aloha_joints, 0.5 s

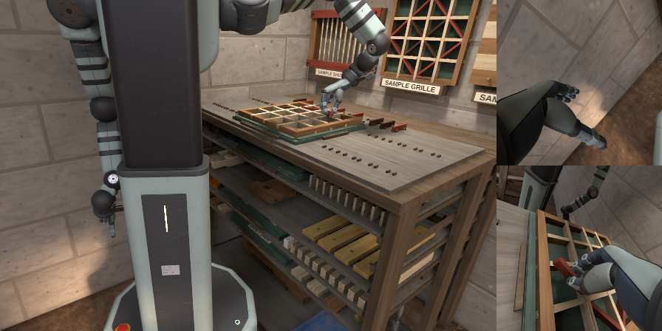R joints 128 55 -64 86 -69 -56 -107, 175 -506 903, -18 10 -98, 23 97 5, 3, tips 14 30 104, 20 46 105, 8 45 105, -8 36 46. L joints 24 1 9 53 34 66 42, 155 257 490, 7 3 -100, -90 -42 -8, 81, tips 13 10 103, 18 -89 104, 3 -89 105, -11 -90 102. Torso joints 769. Base. Camera -823 -126 1150, 91 -10 -40, -10 -99 3
[0.419, 0.011, 0.150, 0.924, 0.592, 1.149, 0.739, 1.00, 0.013, 0.010, 0.103, 0.018, -0.089, 0.104, 0.003, -0.089, 0.105, -0.011, -0.090, 0.102, 2.241, 0.968, -1.120, 1.497, -1.202, -0.969, -1.871, 0.03, 0.014, 0.030, 0.104, 0.020, 0.046, 0.105, 0.008, 0.045, 0.105, -0.008, 0.036, 0.046, 0.769, 0.000, 0.000, 0.000]

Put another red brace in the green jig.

[0.418, 0.011, 0.150, 0.921, 0.592, 1.147, 0.738, 1.00, 0.013, 0.010, 0.103, 0.018, -0.089, 0.104, 0.003, -0.089, 0.105, -0.011, -0.090, 0.102, 2.248, 0.990, -1.140, 1.521, -1.210, -0.876, -1.980, 0.00, 0.015, 0.050, 0.097, 0.018, 0.037, 0.101, 0.005, 0.035, 0.100, -0.008, 0.036, 0.047, 0.769, 0.000, 0.000, 0.000]
